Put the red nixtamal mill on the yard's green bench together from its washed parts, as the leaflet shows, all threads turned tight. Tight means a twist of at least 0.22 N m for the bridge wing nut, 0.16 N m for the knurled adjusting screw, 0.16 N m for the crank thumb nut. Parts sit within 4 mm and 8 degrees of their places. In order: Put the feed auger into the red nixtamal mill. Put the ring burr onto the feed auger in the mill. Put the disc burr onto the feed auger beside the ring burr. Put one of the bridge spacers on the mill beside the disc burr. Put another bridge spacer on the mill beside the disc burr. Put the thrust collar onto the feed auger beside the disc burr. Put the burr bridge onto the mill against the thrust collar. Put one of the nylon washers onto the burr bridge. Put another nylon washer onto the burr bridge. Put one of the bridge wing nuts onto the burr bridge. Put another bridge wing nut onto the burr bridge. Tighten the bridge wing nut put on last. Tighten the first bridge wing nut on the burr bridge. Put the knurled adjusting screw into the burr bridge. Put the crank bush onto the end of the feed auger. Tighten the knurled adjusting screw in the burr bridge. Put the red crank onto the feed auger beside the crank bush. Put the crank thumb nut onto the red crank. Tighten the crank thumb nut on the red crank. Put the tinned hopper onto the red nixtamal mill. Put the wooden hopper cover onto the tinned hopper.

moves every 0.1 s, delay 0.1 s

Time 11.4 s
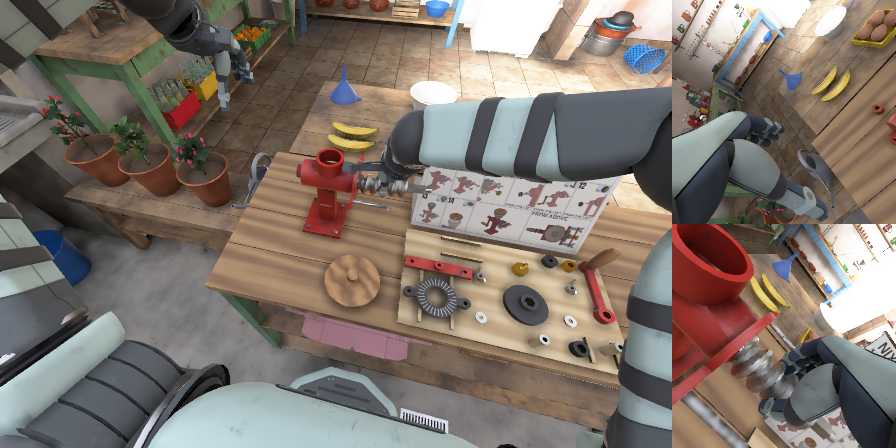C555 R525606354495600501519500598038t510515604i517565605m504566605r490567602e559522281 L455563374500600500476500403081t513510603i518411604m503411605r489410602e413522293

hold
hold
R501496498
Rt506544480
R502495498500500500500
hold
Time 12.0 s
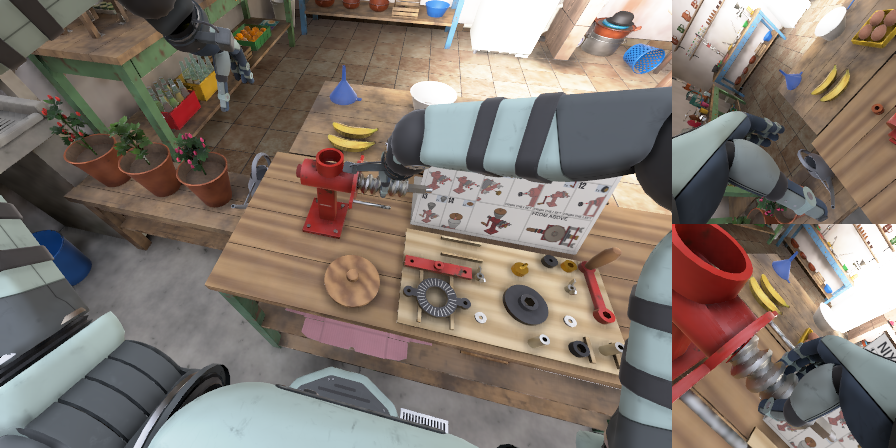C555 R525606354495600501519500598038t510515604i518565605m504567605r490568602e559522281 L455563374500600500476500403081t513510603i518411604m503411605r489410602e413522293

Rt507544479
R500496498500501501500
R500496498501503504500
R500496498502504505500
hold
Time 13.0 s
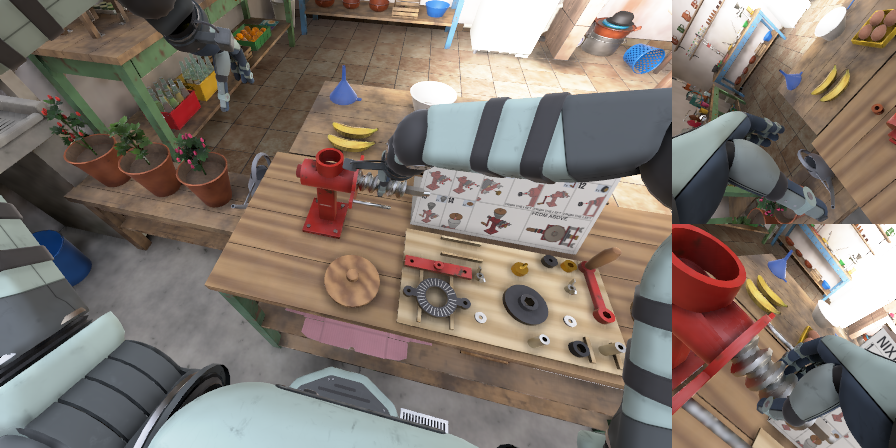C555 R524605354491600502523500597038t512515605i518566605m504566605r490567602e560522281 L455563374500600500476500403081t513510603i518411604m503411605r489410602e413522293

R495496499
R494495499
hold
Rt508544479r500493499
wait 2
R501495496
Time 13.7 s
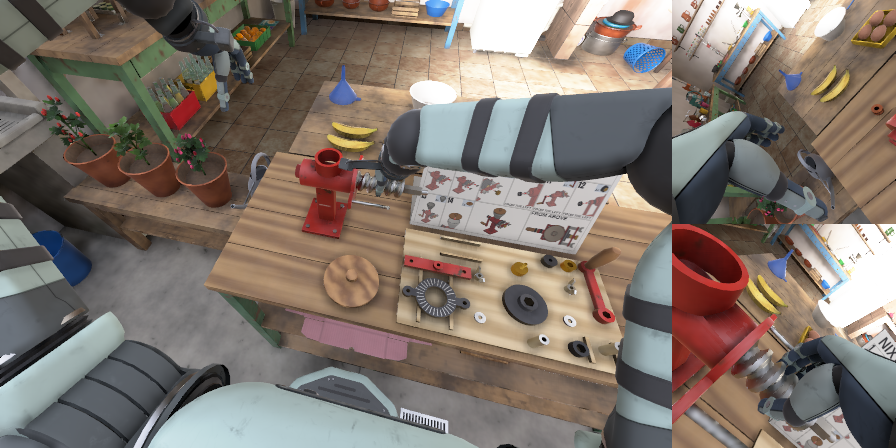C555 R523606355491600502523500597038t511515604i518566605m503567605r489568602e558522281 L454563373500600500476500403081t513510603i518411604m503411605r489410602e412522293

R506495495
R506495496
hold
hold
hold
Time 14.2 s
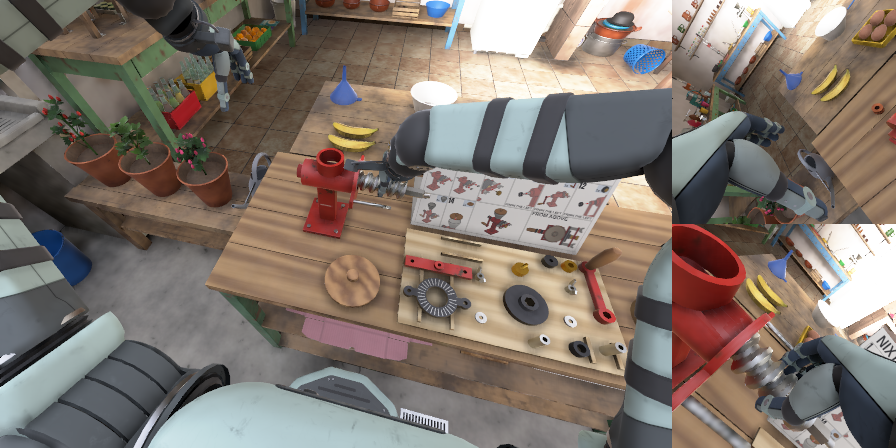C555 R525605354491600502522500597038t514515605i518566606m503566605r489566602e561522281 L455563374500600500476500403081t513510603i518411604m503411605r489410602e413522293

hold
R501495498500497500500
R500495497500494500500
R500495498500495500500
hold
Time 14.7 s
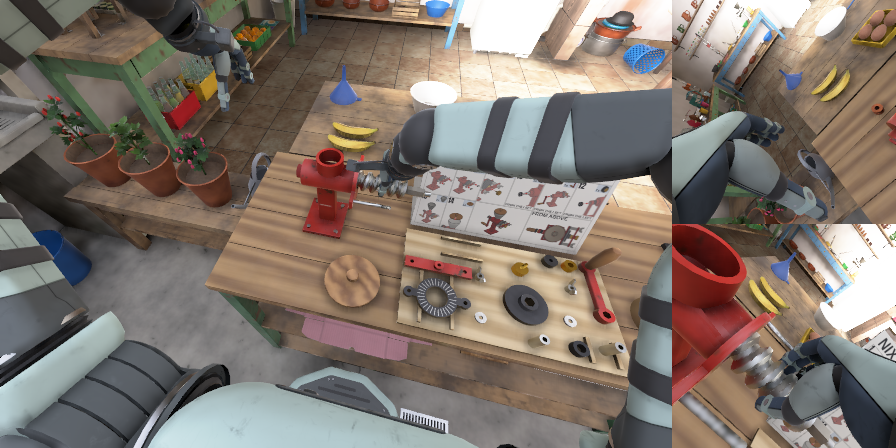C555 R525605354491600502518500598038t514515605i518566606m503566605r489566602e562522280 L455563374500600500476500403081t513510603i518411604m503411605r489410602e413522293

hold
R499496498
R498496498
R496496499
R494496499
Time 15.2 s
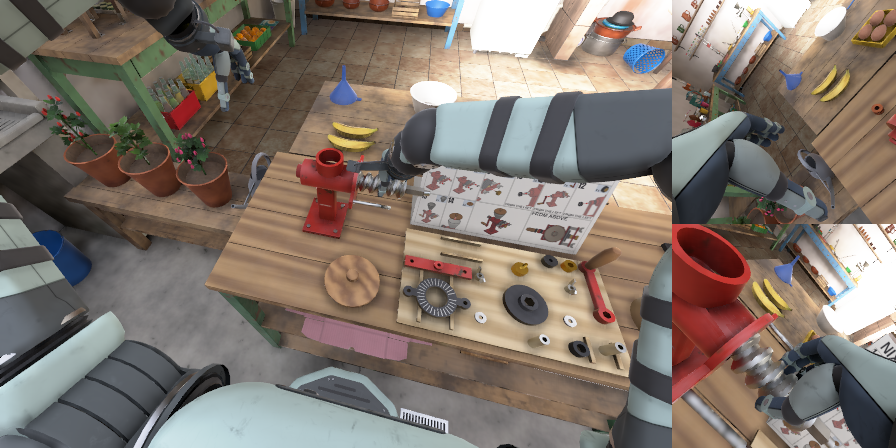C555 R524605354491600501517500599038t514515605i518566606m503566605r489566602e561522281 L455563374500600500476500403081t513510603i518411604m503411605r489410602e413522293

R493495499
hold
hold
hold
R500495496
R505495495
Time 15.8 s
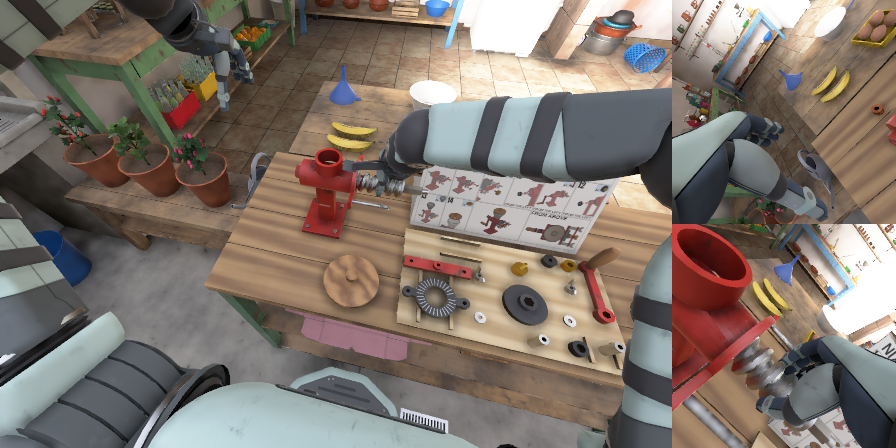C555 R523605354491600501517500599038t513516605i518566606m503566605r489566602e560522281 L454563373500600500476500403081t513510603i518411604m503411605r489410602e412522293

R505495495
Rt502544479i499474492
hold
hold
hold
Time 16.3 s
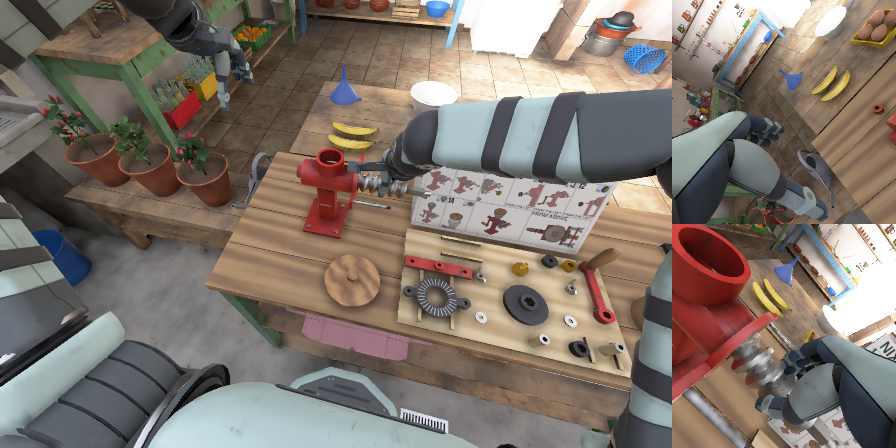C555 R525605354491600501516500599038t514515605i516566605m503566605r489566602e562522280 L455563374500600500476500403081t513510603i518411604m503411605r489410602e413522293

hold
R501495498
R500494499500501499500
R499494499
R498495499
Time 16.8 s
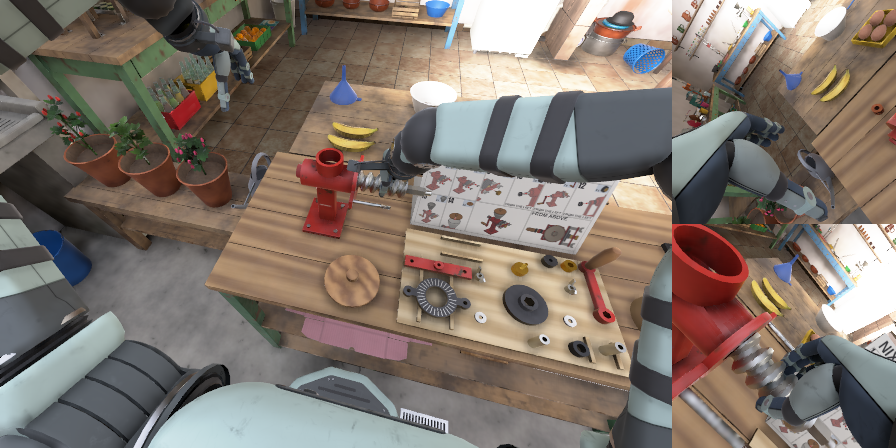C555 R525605354492600501517500599038t514515605i516566605m503566605r489566602e561521280 L455563374500600500476500403081t513510603i518411604m503411605r489410602e413522293

R498496499
R496496499
R495496499
R493495499
hold
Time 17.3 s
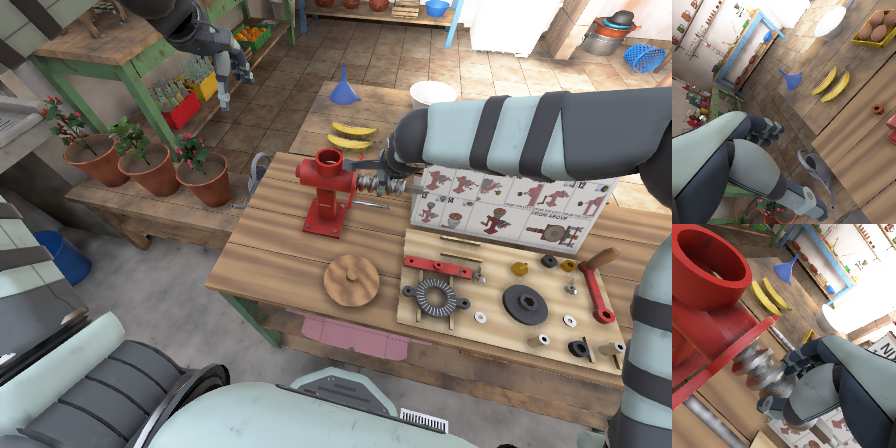C555 R523605354492600501518500598038t511516604i516566605m503566605r489567602e559522281 L455563373500600500476500403081t513510603i518411604m503411605r489410602e412522293

hold
hold
R501494496
R506494495
R506495496
hold
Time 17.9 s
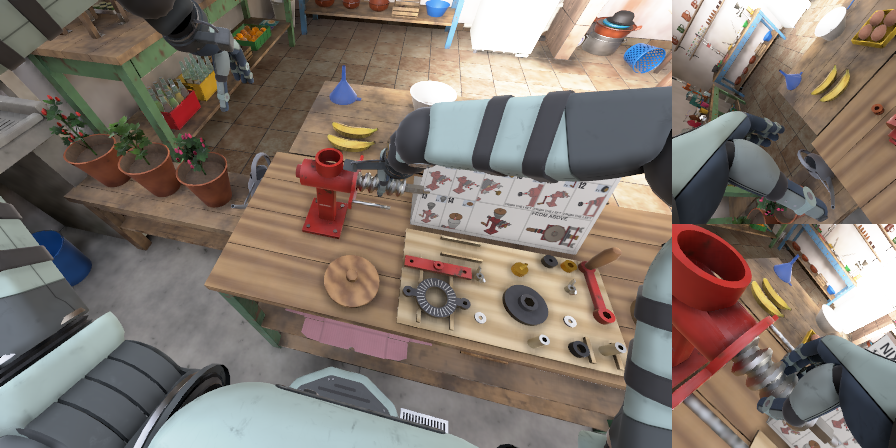C555 R524605354492600501517500598038t512516605i516566605m503566605r489567602e561521280 L455563373500600500476500403081t513510603i518411604m503411605r489410602e412522293

hold
hold
hold
hold
R500496498501502500500
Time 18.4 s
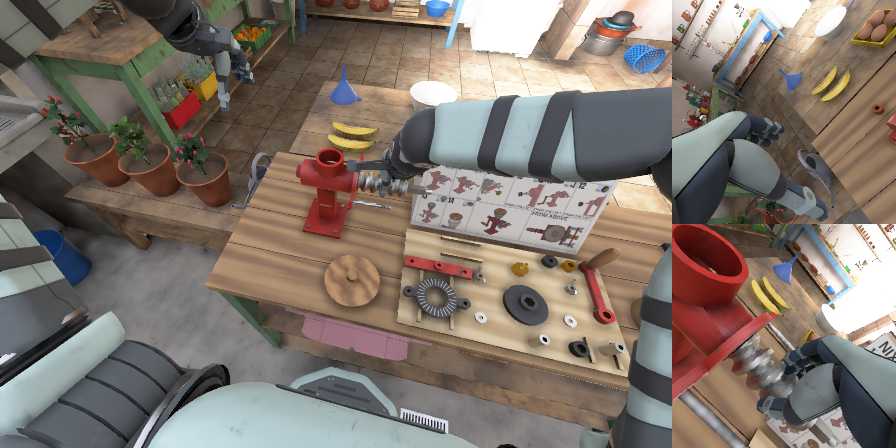C555 R525605354492600501517500598038t512516605i516566605m503566605r489567602e561521280 L455563374500600500476500403081t513510603i518411604m503411605r489410602e413522293

R499497499500503499500
R499497499500502499500
hold
R500496498
R499496498
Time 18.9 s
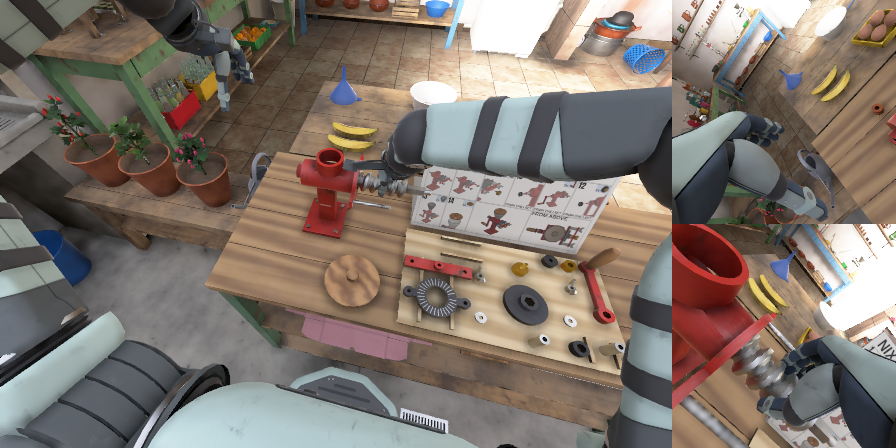C555 R525605354493600501520500598038t512516605i516566605m503566605r489567602e560522281 L455563374500600500476500403081t513510603i518411604m503411605r489410602e413522293

R498496499
R497496499
R495496499
R495496499
R497496499
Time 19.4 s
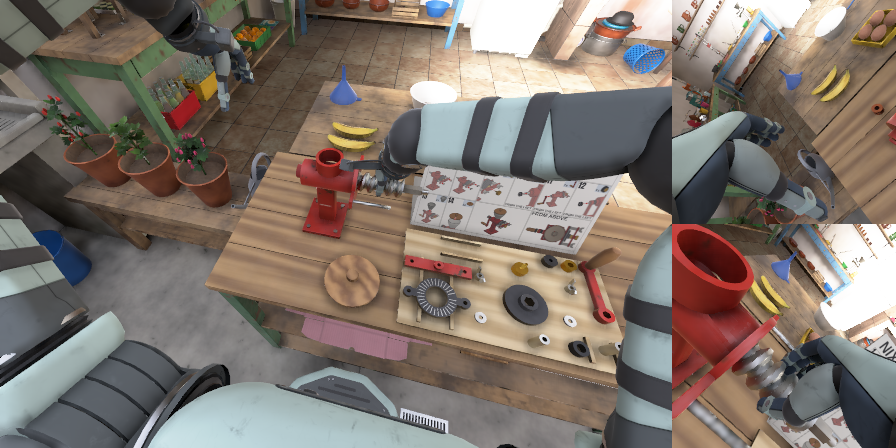C555 R522605355493600501520500598038t512516605i516566605m503566605r489567602e557522281 L455563374500600500476500403081t513510603i518411604m503411605r489410602e413522293

hold
hold
hold
R496495499
R491495500
R489496501
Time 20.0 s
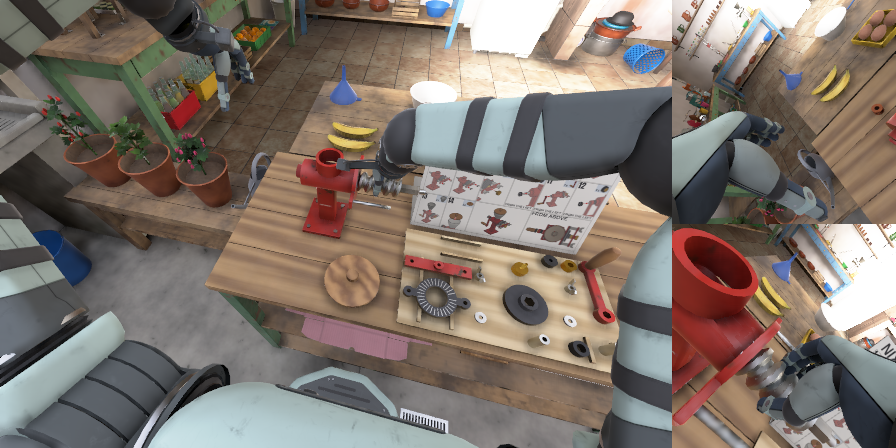C555 R520605355493600501520500598038t512516605i516566605m503566605r489567602e555522282 L455563374500600500476500403081t513510603i518411604m503411605r489410602e412522293

R490499501t502535487i501480495m501489497r501495500
Rt500513498i500493499m500496499r500498500
R499497498t500499500i499500500m500501500r499500500
Ri499501500r500501500
Ri500501500m500501500
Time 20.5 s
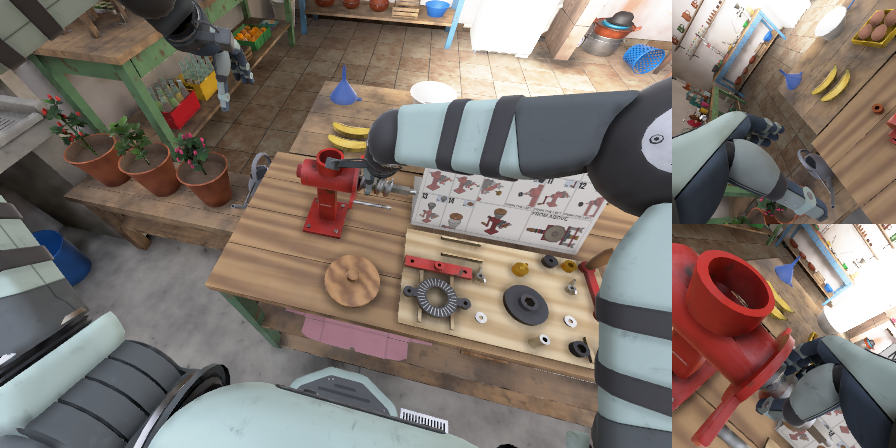C555 R517606356493600502520500598041t512514605i516567605m503567605r489567602e553523283 L455563374500600500476500403081t513510603i518411604m503411605r489410602e413522293

R501500498t500500499m500501500r500502500
Rt500498500i500502500m500502500r500503500
Rt500493500i500506500m500506500r500507500
Rt501491500i501509500m500507500r500508500
Rt501494500i501505500m500505500r500505500
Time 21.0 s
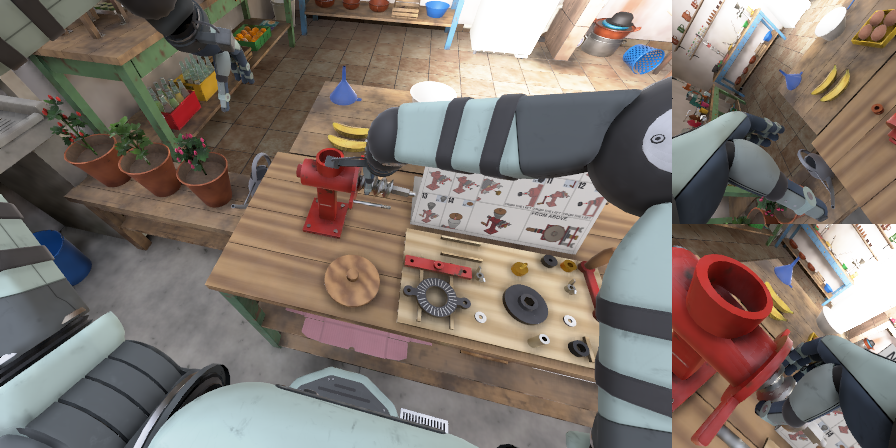C555 R517605356493600502520500598047t512511604i516571606m503571606r489571602e553523283 L455563374500600500476500403081t513510603i518411604m503411605r489410602e413522293

Rt500498500i501501500m500501500r501501500
Rt500501500i501498500m500498500r501499500
Ri500497500r500498500
Ri500497500m500497500r500497500
Ri500497500r500497500
R503499498
R515501495500501499500
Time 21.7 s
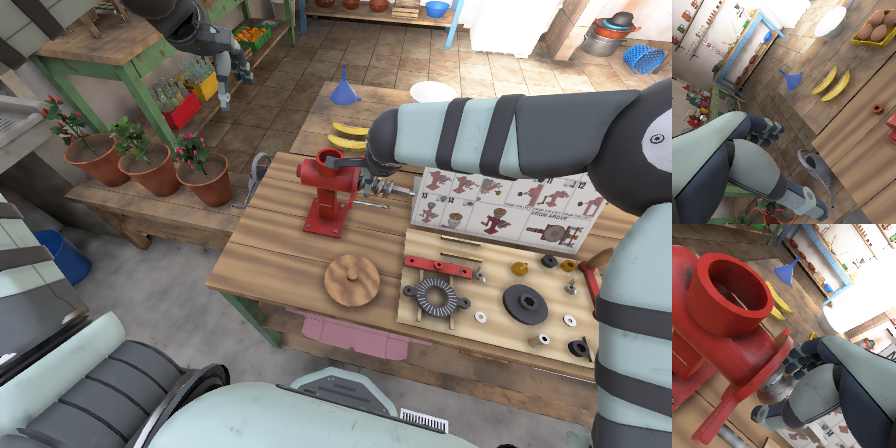C555 R517605356493600501520500598053t513506604i518572606m503572606r489573602e554523283 L455563374500600500476500403081t513510603i518411604m503411605r489410602e413522293

R527503492500502497500
R534504491499502497500e520499497
R535504491499501497500e522499497
R532504491499501497500e519499496
R527503492500501497500
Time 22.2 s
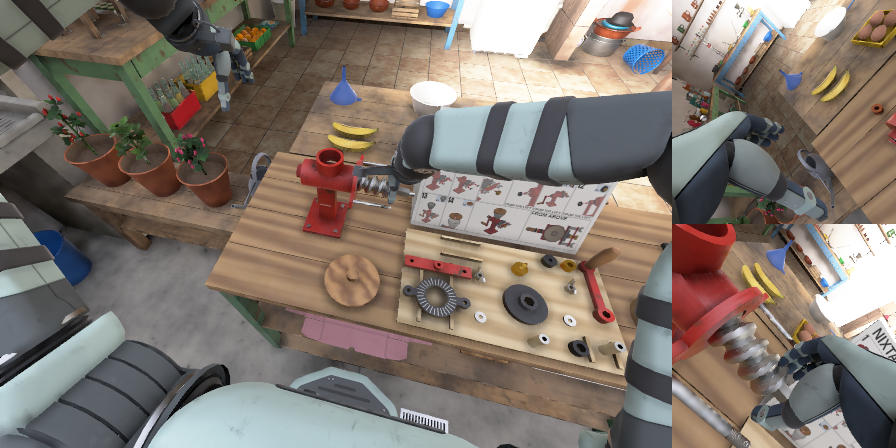C555 R534608352498600500523500597053t513506604i518572606m503572606r490572602e563522281 L455563374500600500476500403081t513510603i518411604m503411605r489410602e413522293

R516502494
hold
hold
Rt500502500i500499500m500498500r500499500
Rt500505500i500496500m500495500r500495500
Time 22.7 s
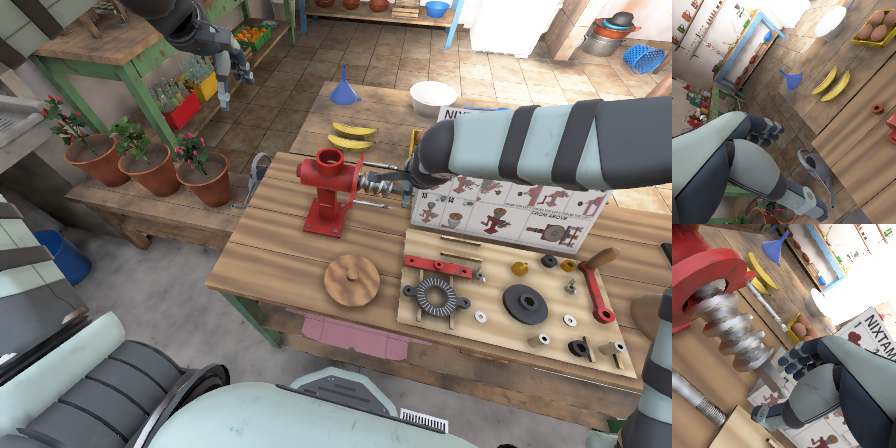C555 R538608351500600501523499597053t513507604i518572606m503572606r490572602e566521280 L455563374500600500476500403081t513510603i518411604m503411605r489410602e413522293

Rt500505500m500495500
Rt500505500i500496500m500494500r500495500
Rt500504500i500495500m500494500r500495500
Rt500504500i500495500m500494500r500495500
Rt500504500i500495500m500494500r500495500
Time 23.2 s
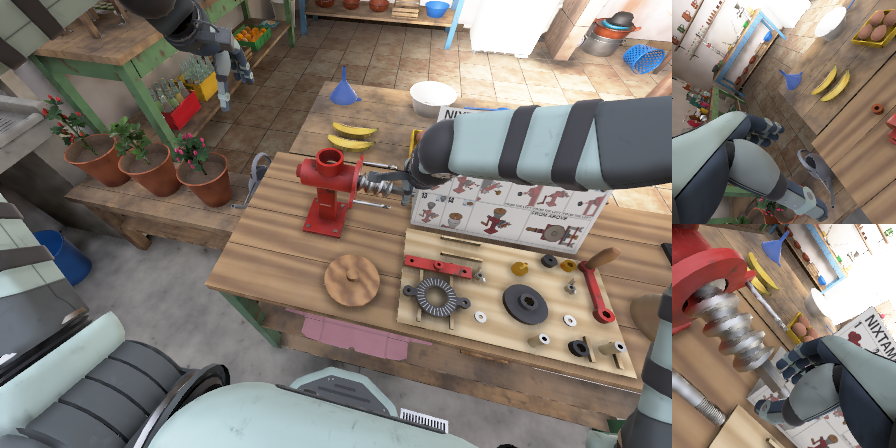C555 R538608351500600500523500597039t513513604i518565606m503563606r490565602e566521280 L455563374500600500476500403081t513510603i518411604m503411605r489410602e413522293

Rt500504500i500494500m500494500r500494500
R501499499t500504500i500494500m500494500r500494500
Rt500504500i500494500m500494500r500494500
Rt500504500i500494500m500494500r500494500
Rt500504500i500494500m500494499r500494500
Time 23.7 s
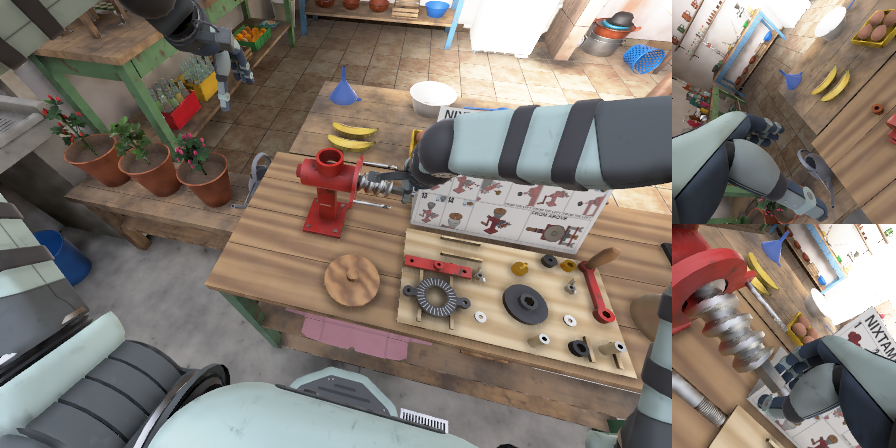C555 R538608351500600500523500597023t513519604i518556606m503554606r490555602e565521280 L455563374500600500476500403081t513510603i518411604m503411605r489410602e413522293

Rt500504500i500493500m500499499r500494500
Rt500505500i500499499r500494500
Rt500505500i500501499r500494500
Rt500501500i500497499m500499500
Rt500507498i500490498m500497499r500497499
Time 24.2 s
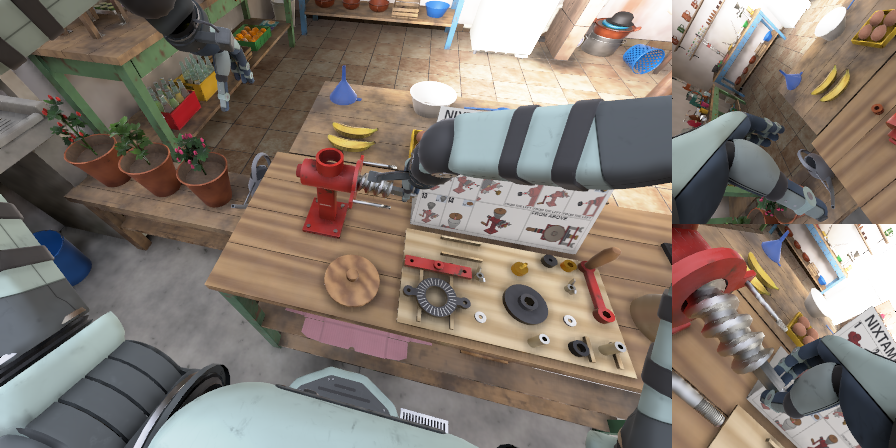C555 R538608351500600500523500597017t513524605i518554605m503553605r489548603e565521280 L455563374500600500476500403081t513510603i518411604m503411605r489410602e413522293

Rt501515495i499486496m501495498r500496498
Rt502521492i499485495m501494498
Rr501496499
Rt502520493i500485495
Rm500494498
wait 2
R499496498
R499493499
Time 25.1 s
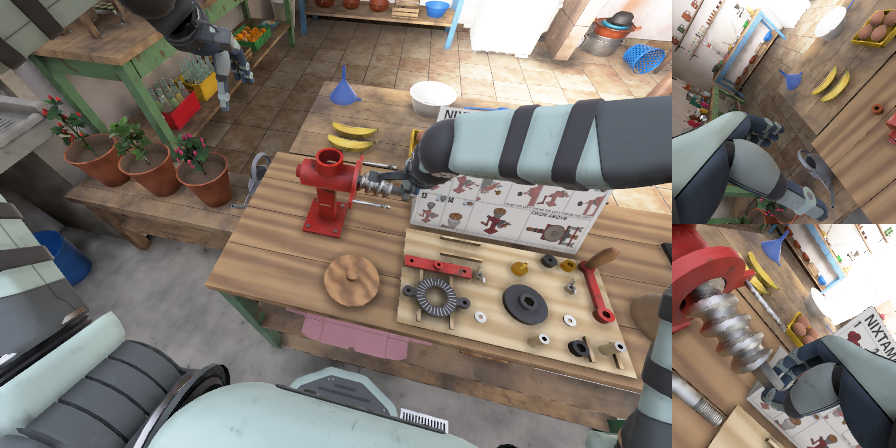C555 R538608351500600500523500597013t513525604i519551606m503550605r490546603e565521280 L455563374500600500476500403081t513510603i518411604m503411605r489410602e413522293

R499492499
R500492499
R500494499
hold
hold
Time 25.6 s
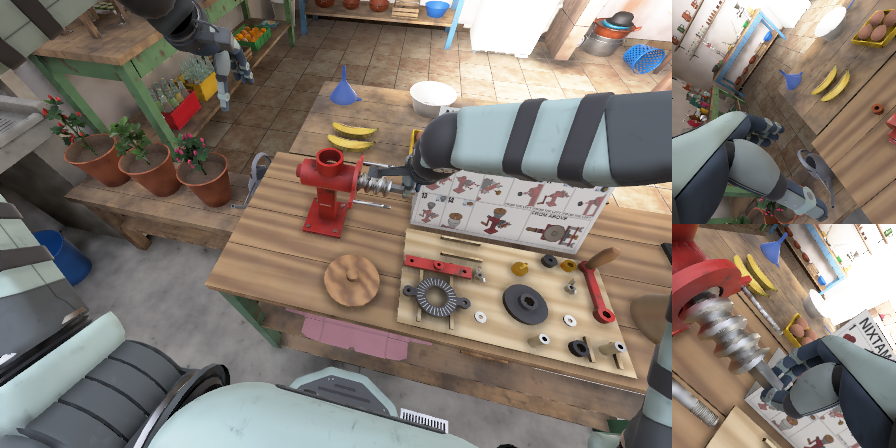C555 R538606351500600500523500597012t514525604i519551606m503549605r490545602e565520279 L455563374500600500476500403081t513510603i518411604m503411605r489410602e413522293

R497497501t501521492m500497498
R492497504
R487497505
R485498503
R485498502
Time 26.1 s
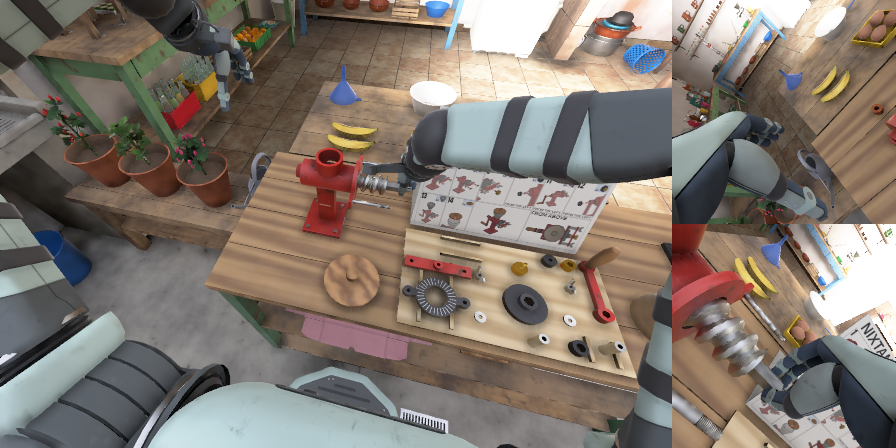C555 R534605353500600500523500597012t513525604i519551606m503549604r490545602e561521280 L455563374500600500476500403081t513510603i518411604m503411605r489410602e413522293

R486498502
R491498501
hold
hold
hold
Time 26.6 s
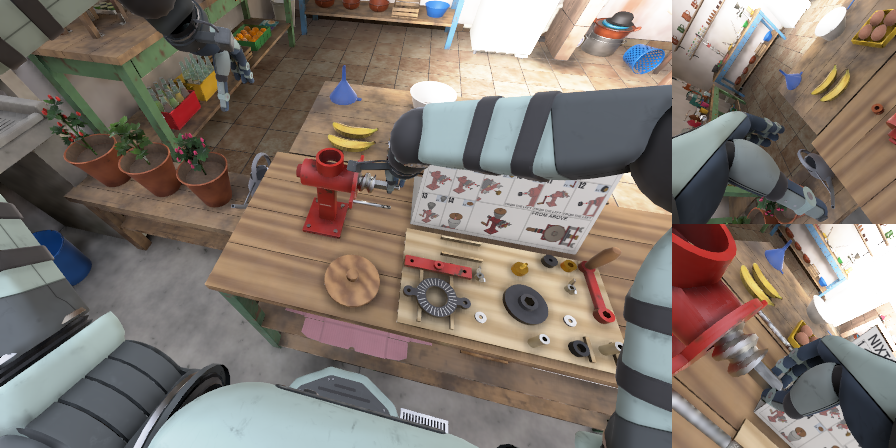C555 R529605354500600500523500597012t513525604i519551606m503549604r490545602e558521281 L455563374500600500476500403081t513510603i518411604m503411605r489410602e413522293

R496498501493500502500
R490499504486500503500
R486499505483500504500
R486499505483500504500i497485494r500496498
R485500504483500505500
